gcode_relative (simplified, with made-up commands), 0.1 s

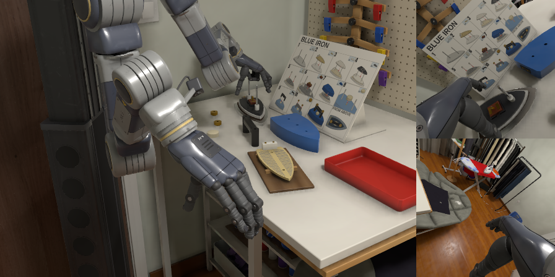R 302 -420 1040, 0 0 -100, 94 -34 0, 96, tips 15 -12 123, 21 106 124, 4 106 125, -13 107 122, -28 104 102. L 280 582 909, 2 0 -100, -95 -31 -1, 96, tips 15 10 124, 24 -104 125, 6 -104 125, -10 -40 66, -21 -39 60. Base. Camera 394 -1030 1441, -16 90 -41, 99 16 -4

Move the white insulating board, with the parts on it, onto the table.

T2 G91 G1 X-0.1 Y0.1 Z-12.6
